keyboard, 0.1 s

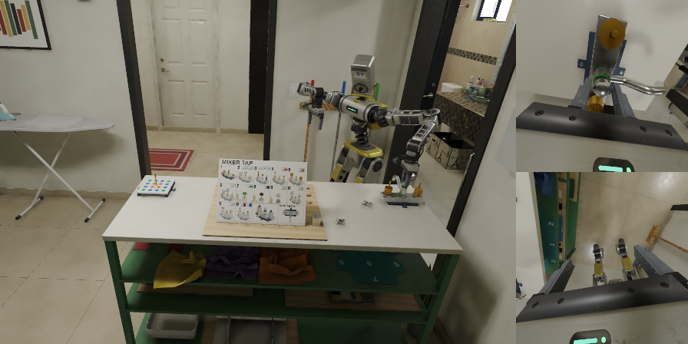R 384 665 2053, 0 100 0, -42 0 91, 110. L 808 810 1568, 0 100 0, 5 0 100, 37. Base. Camera 927, 1 44 90, 100 -3 0

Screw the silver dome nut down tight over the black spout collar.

L> q13
